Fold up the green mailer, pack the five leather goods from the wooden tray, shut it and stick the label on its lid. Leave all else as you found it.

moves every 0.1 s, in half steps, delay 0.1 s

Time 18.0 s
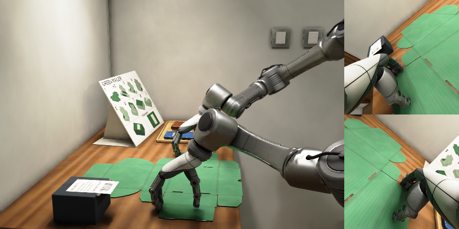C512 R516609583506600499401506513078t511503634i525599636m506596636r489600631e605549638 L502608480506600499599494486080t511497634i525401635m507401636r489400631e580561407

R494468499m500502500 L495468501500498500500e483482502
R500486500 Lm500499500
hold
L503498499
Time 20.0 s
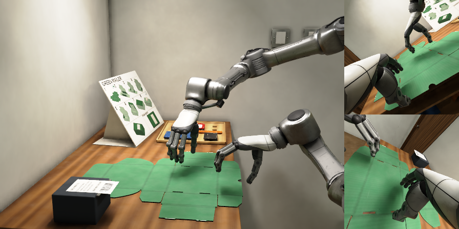C512 R511599547501600501448501415080t511503634i525599636m507599636r489600631e583530629 L545600510462593505592538488080t511497634i525401635m507401635r489400631e600582420

R499558465499470502500
R501552482499484502500
R502536497
R502520501500500500500
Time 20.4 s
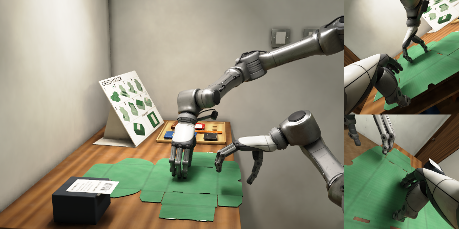C512 R510609539499600500470500405079t511503634i525599636m507599635r489600631e578533620 L544600510463593505592538488080t511497634i525401635m507401635r489400631e600582420

hold
Rm499502501
hold
Rm499503501 L500500500
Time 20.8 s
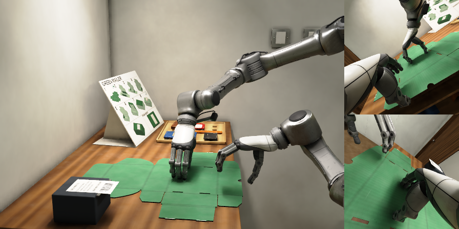C512 R510609539499600499471499404079t511502633i525599636m507597635r489600631e578534620 L545600510463593505592538487080t511497634i525401635m507401635r489400631e600582420

hold
Rt500501501m498504501 L500500500
Ri500500499 L498502499
hold
Rm499505501
